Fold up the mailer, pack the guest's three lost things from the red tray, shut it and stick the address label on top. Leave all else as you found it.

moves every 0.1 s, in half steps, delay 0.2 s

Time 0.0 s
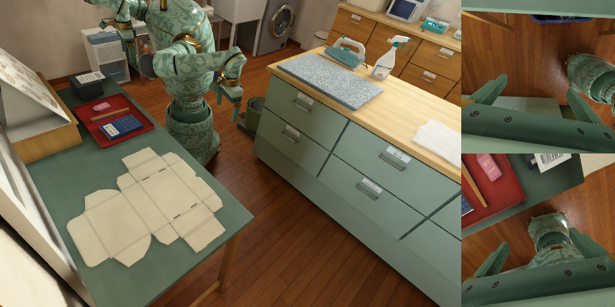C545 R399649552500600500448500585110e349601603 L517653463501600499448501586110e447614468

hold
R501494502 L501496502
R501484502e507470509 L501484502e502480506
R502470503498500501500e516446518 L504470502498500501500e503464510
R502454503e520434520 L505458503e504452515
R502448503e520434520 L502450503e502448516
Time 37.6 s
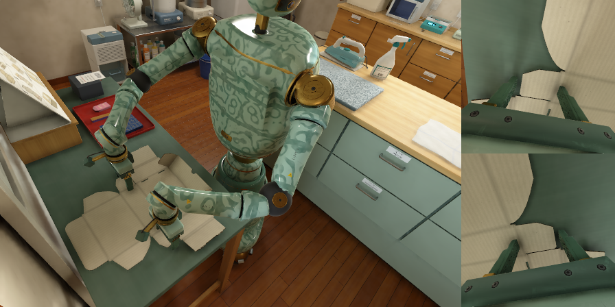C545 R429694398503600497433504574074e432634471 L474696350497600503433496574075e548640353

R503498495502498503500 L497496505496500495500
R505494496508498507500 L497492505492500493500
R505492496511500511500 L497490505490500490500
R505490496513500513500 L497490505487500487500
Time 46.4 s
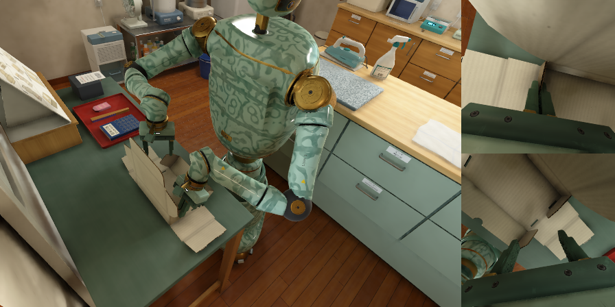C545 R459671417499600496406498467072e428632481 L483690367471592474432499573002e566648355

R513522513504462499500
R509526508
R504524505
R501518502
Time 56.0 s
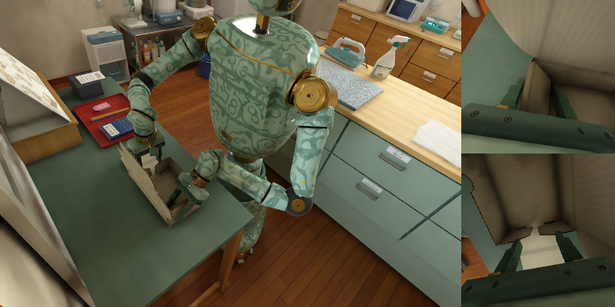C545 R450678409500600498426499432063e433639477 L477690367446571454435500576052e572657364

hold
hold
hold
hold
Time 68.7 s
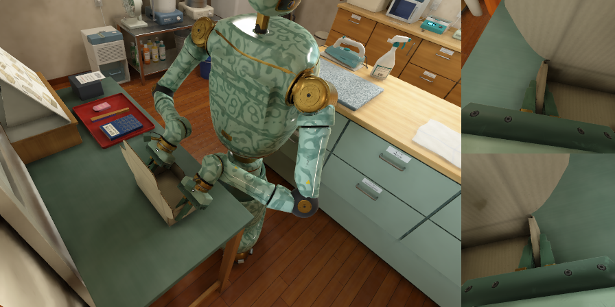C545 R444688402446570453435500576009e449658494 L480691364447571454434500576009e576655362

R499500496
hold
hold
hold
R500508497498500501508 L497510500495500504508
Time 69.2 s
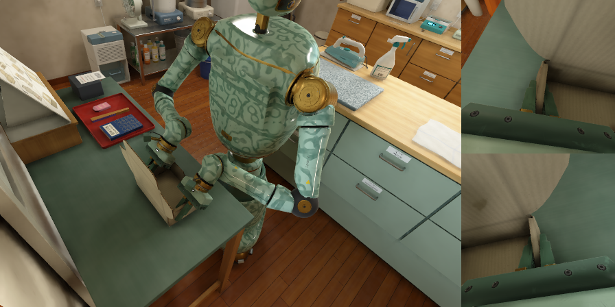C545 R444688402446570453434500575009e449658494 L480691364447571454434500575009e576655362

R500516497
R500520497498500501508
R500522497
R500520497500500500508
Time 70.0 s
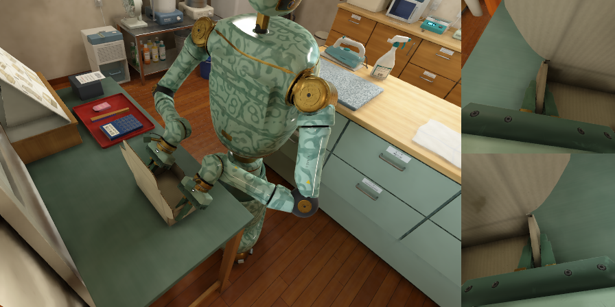C545 R444689402446571454435500576010e449658494 L480691364447571454434500575009e576655362

R500514497497498502500
R500514497497498502514 L497510500497500502514
hold
hold
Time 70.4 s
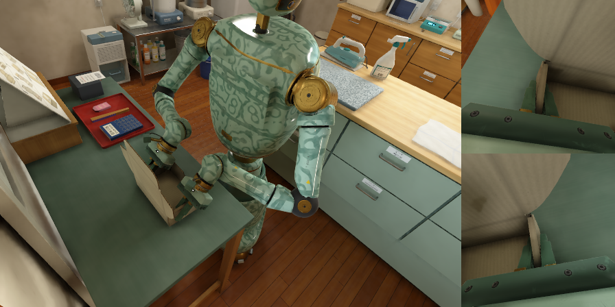C545 R444689402447571453435500576024e449658494 L480691364447571454434500575023e576655362

hold
R497504500500500503500 L499502498
R497486500 L500486497497500502500
R501462504506502495500e500500490 L506466501505498493500
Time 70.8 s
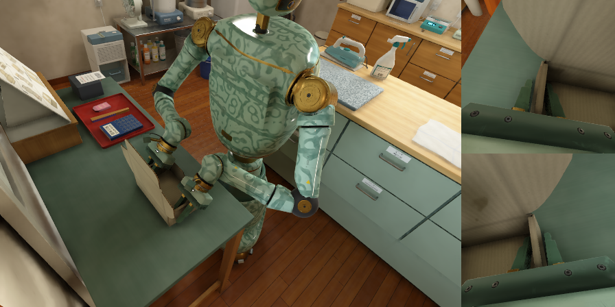C545 R444689402447571453434501575024e449658494 L480691364447571454435500576023e576655362

R513444513518502478500e509502473 L514446512520498480500e472496497
R520442520526500469500e522508460 L520442520528498471500e458502505
R519452521529500469500e528510455 L522452518528500468500e454508516
R516462520529500469500e532508450 L521464514526500469500e451504513
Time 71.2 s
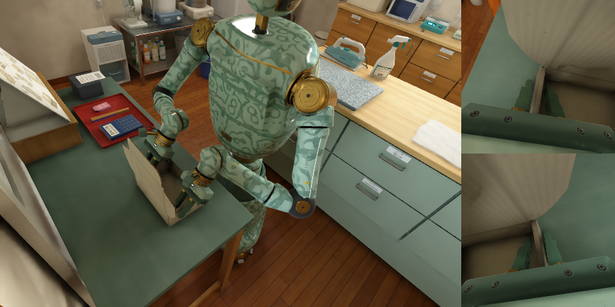C545 R446681403455580460435501576024e450659492 L482683365455580461434500575023e574655361

R515468519528500471500e519498450 L520468512525500470500e452488494
R510470520526498469516e463464460 L516472510521506475500e464468470
R501474530531498465500e397416482 L509482508512522486500e488466461
R492478545537500460516e376390501 L504494505504536492503e507478474
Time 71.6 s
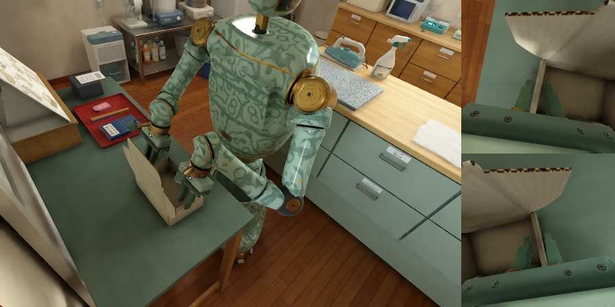C545 R450672408478595480434501575032e451657480 L487674368475595479436500577023e563653361

R482480558528502471500e403408525 L505498506501554494500
R472482565513502484526e435438554 L506498508499572496500
R459490578e450456582 L507498509500580497500
R444496590502500496525e458456605 L505496509500584497500
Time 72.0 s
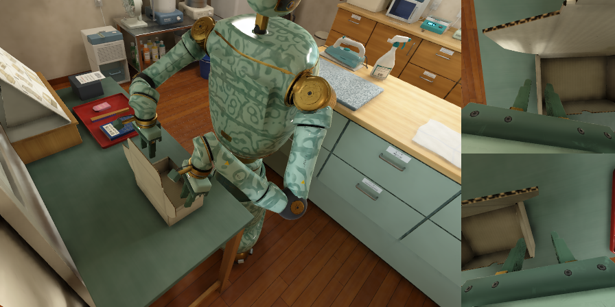C545 R447668419497600497434500576074e431639485 L488674369474596490469501595026e566651357

R435502595500498497500e475468614 L505498509499584496500
R429506594503498498511e494482609 L505498509499582496503
R426510591503498498500e506488602 L506498508500582497500
R425510592503498498500e511486598 L506498508500582497500
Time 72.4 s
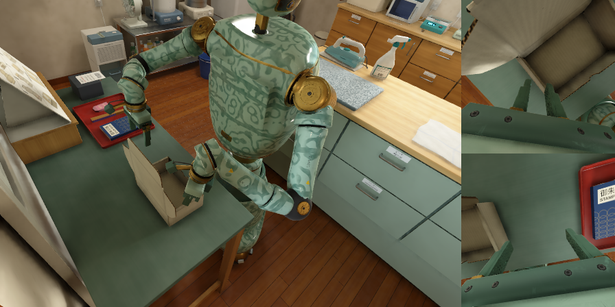C545 R436668436498600497434501575110e426634503 L489673371474596505523501597026e568650356

R425510592503496498500e516484592 L505498506500568497500
R426512591 L502498506499548498500
R430526586502498499500 L502500503499528498500
R437542578
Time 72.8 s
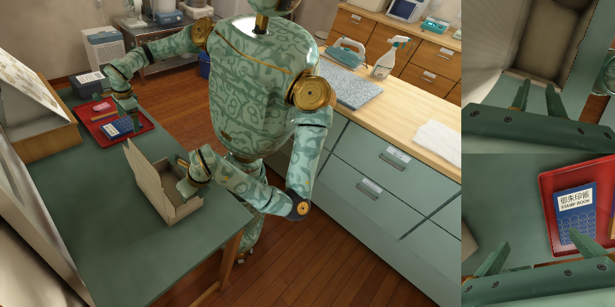C545 R420670455500600499432501573110e429631524 L490672372481597518570500571029e566649355

R447548562e524506537
R465540543
R483526521
R495508507501500502500
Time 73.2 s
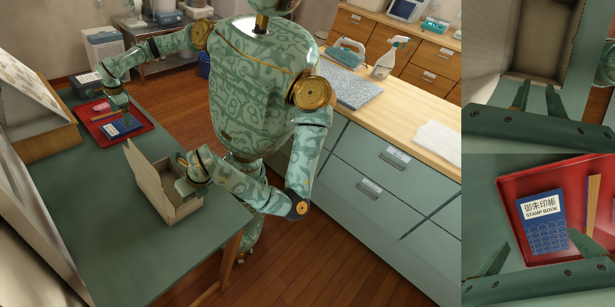C545 R407679471500600499431501573110e435629538 L490673373483597519576500566029e565648355

hold
hold
R497528500500498500500
R493556498
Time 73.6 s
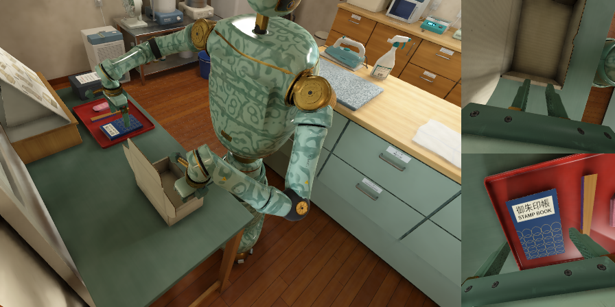C545 R406680472500600500431500573110e435630538 L490673373483597519575500566029e565648355

R496556498
R500540500
R501526502
R501518502
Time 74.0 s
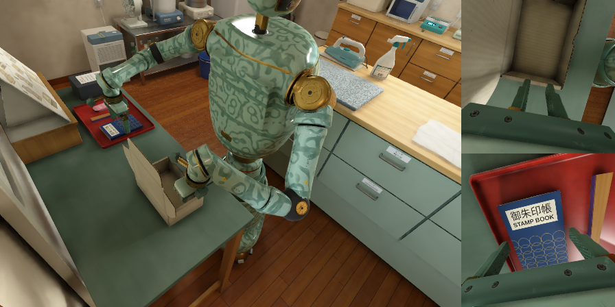C545 R405690472500600500431500572110e437635536 L490673373483597519575500566029e565648355

R502510499500500500500
R502502499e505508496
hold
hold
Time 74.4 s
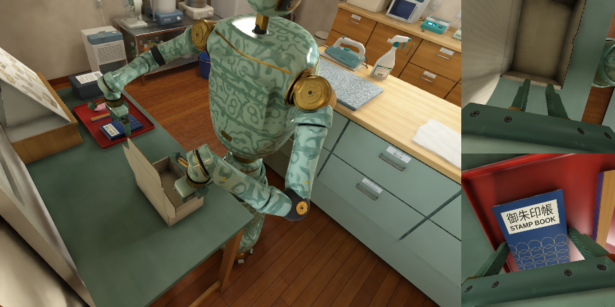C545 R405693472500600500431500572110e439637536 L490673373483597519575500566029e565648355

hold
R500500500500500500494
hold
R500500500500500500494
hold
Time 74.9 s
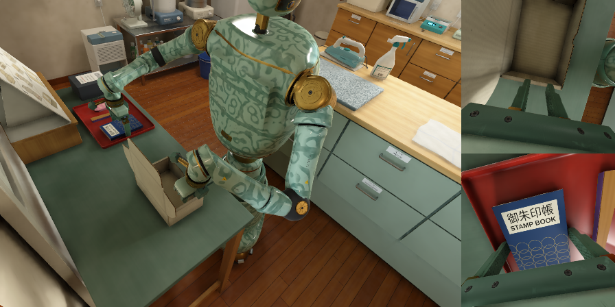C545 R405693472500600500431500572104e439637536 L490673373483597519575500566029e565648355

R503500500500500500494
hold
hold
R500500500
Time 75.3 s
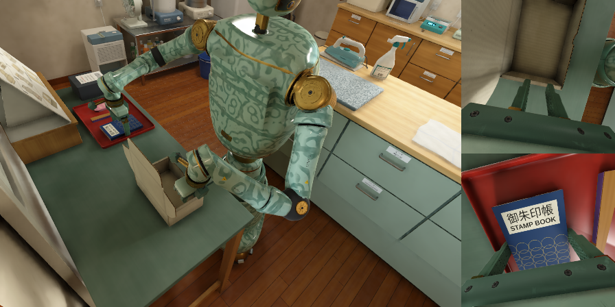C545 R405693472500600500431500572100e439637536 L490673373483597519575500566029e565648355

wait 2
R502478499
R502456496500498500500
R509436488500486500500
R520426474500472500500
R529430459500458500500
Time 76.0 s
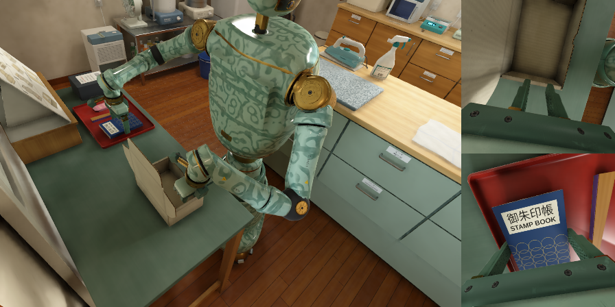C545 R405689471500600500430500572100e438635536 L490673373483597519575500566029e565648355

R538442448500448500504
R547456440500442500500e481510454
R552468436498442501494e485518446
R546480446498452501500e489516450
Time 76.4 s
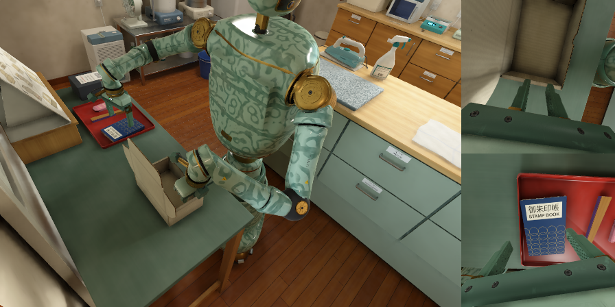C545 R411675464499600500413499549095e432631532 L490673373483597519575500566029e565648355

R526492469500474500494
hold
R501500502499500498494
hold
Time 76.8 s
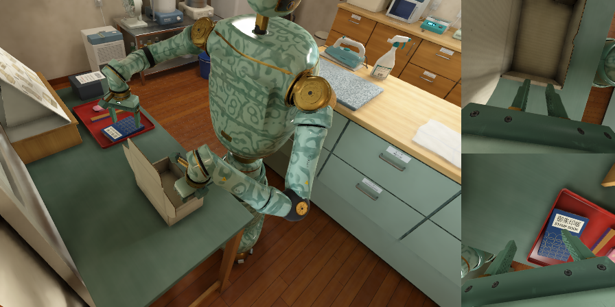C545 R420670453498600500402498517085e430634522 L490673373483597519575500566029e565648355

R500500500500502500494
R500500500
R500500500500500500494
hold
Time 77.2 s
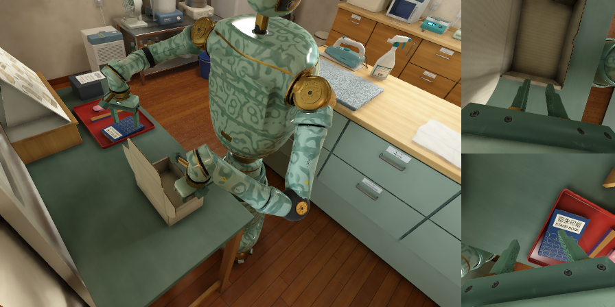C545 R420670453498600499402499518073e430634523 L490673373483597519575500566029e565648355

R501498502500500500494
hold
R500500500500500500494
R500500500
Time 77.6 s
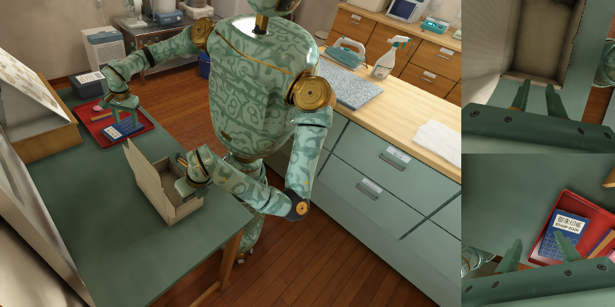C545 R420670453498600499402499518061e430633523 L490673373483597519575500566029e565648355

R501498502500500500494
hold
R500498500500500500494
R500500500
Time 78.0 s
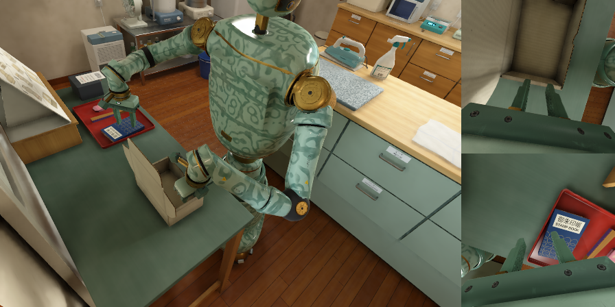C545 R420670453499600499402499518049e430633523 L490673373483597519575500566029e565648355

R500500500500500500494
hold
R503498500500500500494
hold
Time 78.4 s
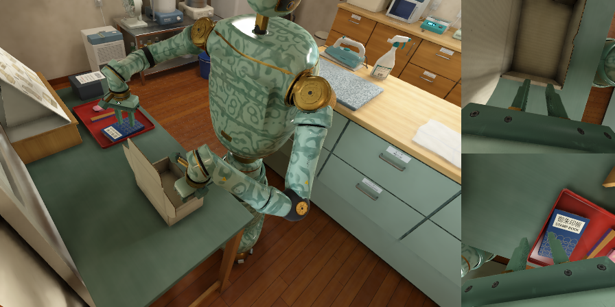C545 R419670453499600499402499518037e430633523 L490673373483597519575500566029e565648355

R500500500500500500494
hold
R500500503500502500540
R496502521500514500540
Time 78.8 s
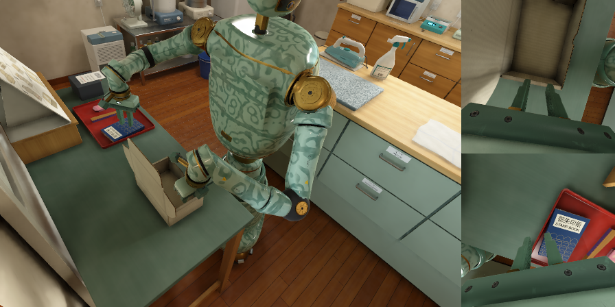C545 R420670453499600499402499518025e430633522 L490673373483597519575500566029e565648355

R491506543500528500540
R486510567500542500540
R485514581500554497540e522468580
R483532579500554497540
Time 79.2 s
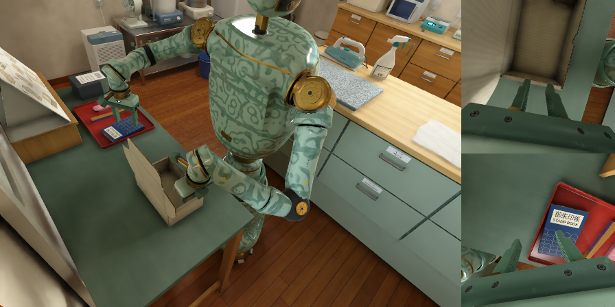C545 R419671457499600500404499528065e430632527 L490673373483597519575500566029e565648355

R483548569502550499540
R487548548502530499526
R492538529500512500500
R497522515
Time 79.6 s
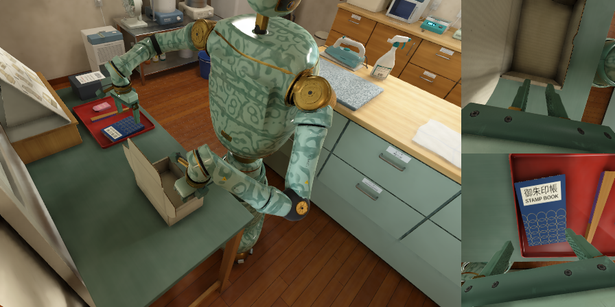C545 R415679474500600500423500564108e437626544 L490673373483597519575500566029e565648355

hold
hold
hold
R500512500500498500500
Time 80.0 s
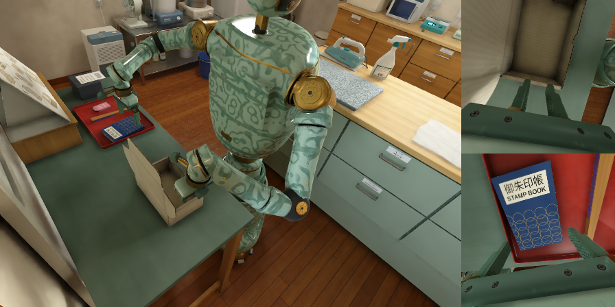C545 R414683477500600500425500566108e438626545 L490673373483597519575500566029e565648355

R500526503500496500500
R500532503e512526496
R500530500
R502526499
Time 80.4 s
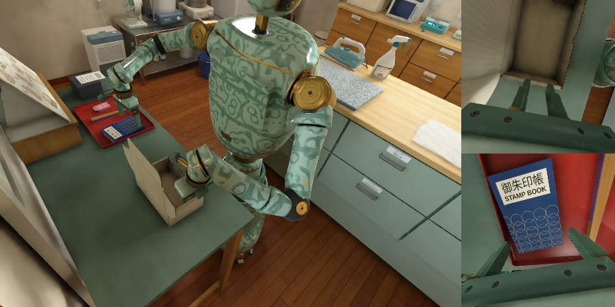C545 R414688477500600500424500565108e440629545 L490673373483597519575500566029e565648355

R503520500
R501514502
R500510500
hold
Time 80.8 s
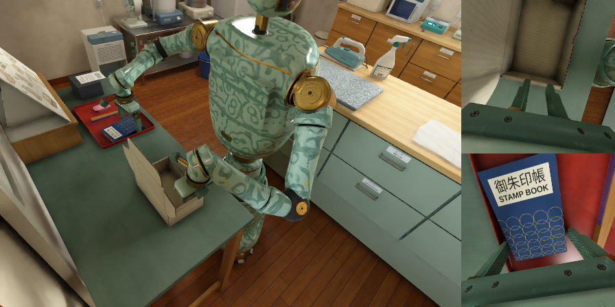C545 R414692477500600500424500565108e441632544 L490673373483597519575500566029e565648355

hold
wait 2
R501500502500500500460
R501500502500500500460
R500500500500500500460
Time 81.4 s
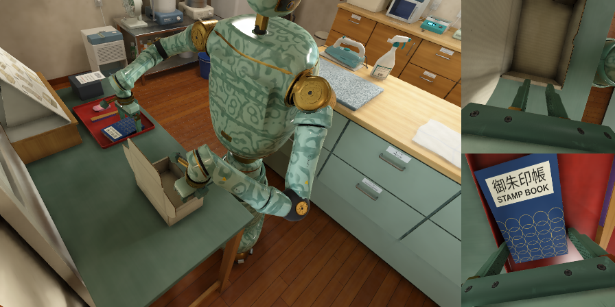C545 R414693477500600500424500565108e441632544 L490673373483597519575500566029e565648355

R500498500500500500490
R500498500500500500490
R500498500500500500490
hold
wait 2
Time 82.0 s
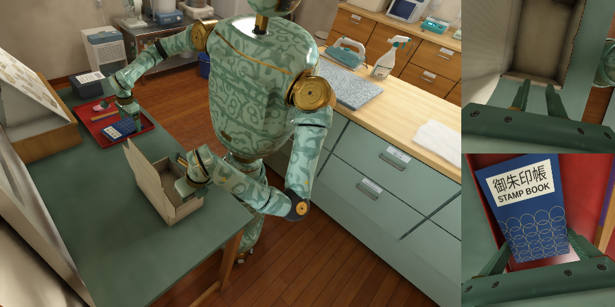C545 R414693477500600500424500565100e441632544 L490673373483597519575500566029e565648355

hold
hold
hold
R503498500
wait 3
R500476500
R502454496500496500500
R508436484500484500500
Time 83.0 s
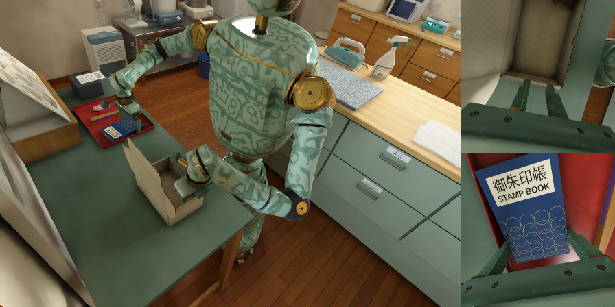C545 R414693477500600500424500565100e441632544 L490673373483597519575500566029e565648355

R516426472498470501500
R524430456500454503500
R531442445501446502500e477516452
R535454434500442500500
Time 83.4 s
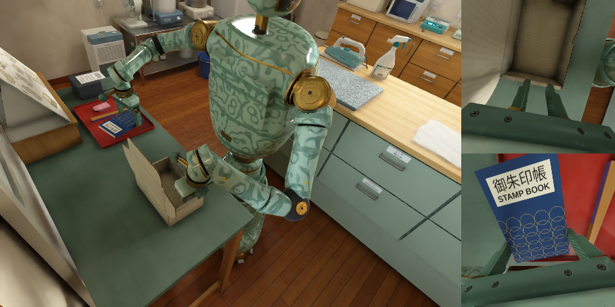C545 R416681474500600500417500555100e437626543 L490673373483597519575500566029e565648355

R540466428498442501500
R543478425498442501500
R543488425498442501500
R543494423498442501500e491534418
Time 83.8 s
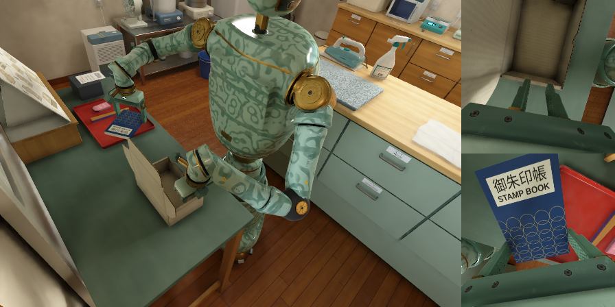C545 R424670459498600500401498512100e431632527 L490673373483597519575500566029e565648355

R545496424497442502500
R545496424498442504500e493514419
R545494424500444503500e489498422
R544494427498446501500e493496424
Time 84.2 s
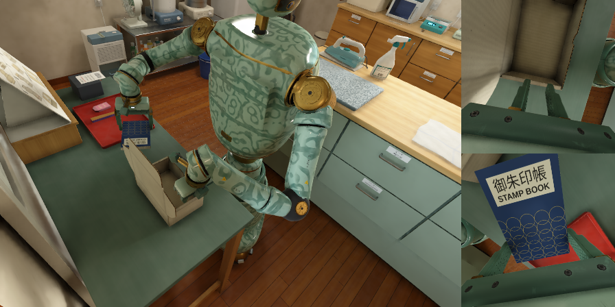C545 R432670445497600499404497473100e429637514 L490673373483597519575500566029e565648355

R547496427497452500500e498496423
R550498430498472501500e501492423
R551498432
R555498434
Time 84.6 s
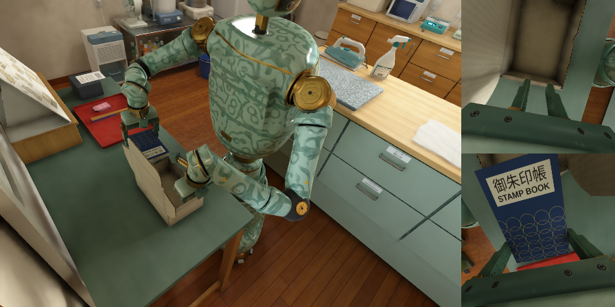C545 R442669426496600498424496436100e427635492 L490673373483597519575500566029e565648355

R558498434499500498500
R558496434e527502425 L502504499
R556498435e534506427 L502510499
R555504437 L503514500
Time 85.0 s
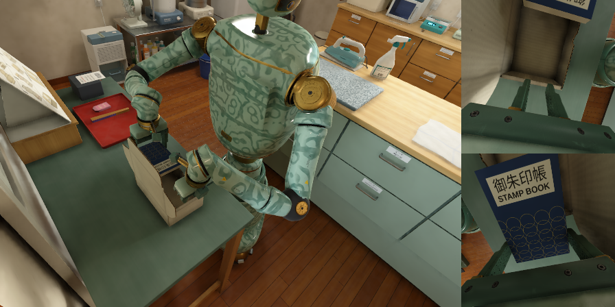C545 R452669414496600498425496434100e429634479 L490673373483597519575500566029e565648355

R547512440 L503514500
R525522457 L502514499
R504528479 L502512499
R496520495 L500506500
